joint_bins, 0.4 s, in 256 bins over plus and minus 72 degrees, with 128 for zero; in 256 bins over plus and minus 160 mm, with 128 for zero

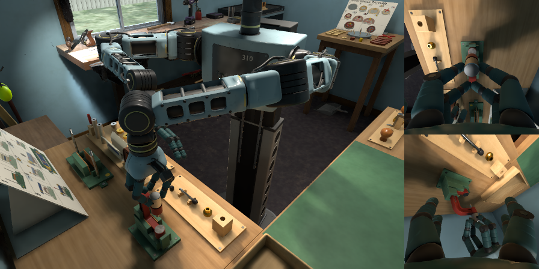R joints 93 50 -95 121 77 -49 -35, 479 -36 193, 37 52 -77, -44 83 35, 112, tips 19 -66 131, 19 66 131, -19 66 131, -19 -66 131. L joints 105 3 -112 53 -66 83 31, 573 25 185, 0 0 -100, 97 -25 0, 20, tips 19 18 131, 19 -18 131, -19 -7 127, -19 6 127. Torso joints 741. Base. Camera 858 373 657, -67 -47 -57, -57 82 0

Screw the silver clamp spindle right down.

128 128 128 128 128 128 128 255 128 128 128 128 128 128 128 128 128 128 128 128 127 136 134 140 121 129 49 11 128 128 128 128 128 128 128 128 128 128 128 128 128 128 128 128
